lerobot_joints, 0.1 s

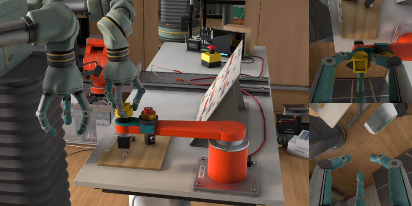R joints 132 72 -121 116 -113 114 -100, 387 -399 272, 0 0 -100, 24 -97 0, 54, tips 0 -35 147, 30 17 146, -31 17 146. L joints 96 -7 -91 79 -122 108 82, 468 -133 206, 7 1 -100, 86 51 7, 44, tips 0 29 146, 26 -15 147, -27 -16 146. Torso joints 370. Base. Camera 712 -1335 723, -12 92 -38, 99 13 -1
{"right_j1.pos": 131.6, "right_j2.pos": 71.8, "right_j3.pos": -120.7, "right_j4.pos": 115.8, "right_j5.pos": -113.0, "right_j6.pos": 114.0, "right_j7.pos": -100.4, "right_grip.pos": 38, "right_thumb_x.pos": 0.0, "right_thumb_y.pos": -34.7, "right_thumb_z.pos": 146.6, "right_index_x.pos": 30.3, "right_index_y.pos": 17.4, "right_index_z.pos": 146.4, "right_middle_x.pos": -30.5, "right_middle_y.pos": 17.2, "right_middle_z.pos": 146.3, "left_j1.pos": 96.2, "left_j2.pos": -6.9, "left_j3.pos": -91.5, "left_j4.pos": 79.2, "left_j5.pos": -122.4, "left_j6.pos": 108.0, "left_j7.pos": 82.0, "left_grip.pos": 31, "left_thumb_x.pos": 0.0, "left_thumb_y.pos": 29.2, "left_thumb_z.pos": 145.8, "left_index_x.pos": 25.8, "left_index_y.pos": -15.2, "left_index_z.pos": 146.8, "left_middle_x.pos": -26.6, "left_middle_y.pos": -15.6, "left_middle_z.pos": 146.0, "t1.pos": 370.0, "forward.pos": 0.0, "left.pos": 0.0, "turn_left.pos": 0.0}

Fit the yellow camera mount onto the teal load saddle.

{"right_j1.pos": 131.6, "right_j2.pos": 71.8, "right_j3.pos": -120.7, "right_j4.pos": 115.8, "right_j5.pos": -113.0, "right_j6.pos": 114.0, "right_j7.pos": -100.4, "right_grip.pos": 38, "right_thumb_x.pos": 0.0, "right_thumb_y.pos": -35.2, "right_thumb_z.pos": 146.6, "right_index_x.pos": 30.1, "right_index_y.pos": 17.4, "right_index_z.pos": 146.4, "right_middle_x.pos": -30.7, "right_middle_y.pos": 17.2, "right_middle_z.pos": 146.2, "left_j1.pos": 95.4, "left_j2.pos": -7.2, "left_j3.pos": -91.0, "left_j4.pos": 75.5, "left_j5.pos": -119.8, "left_j6.pos": 108.7, "left_j7.pos": 78.3, "left_grip.pos": 21, "left_thumb_x.pos": 0.0, "left_thumb_y.pos": 20.0, "left_thumb_z.pos": 142.7, "left_index_x.pos": 10.8, "left_index_y.pos": -6.2, "left_index_z.pos": 140.8, "left_middle_x.pos": -13.0, "left_middle_y.pos": -7.2, "left_middle_z.pos": 140.9, "t1.pos": 370.0, "forward.pos": 0.0, "left.pos": 0.0, "turn_left.pos": 0.0}
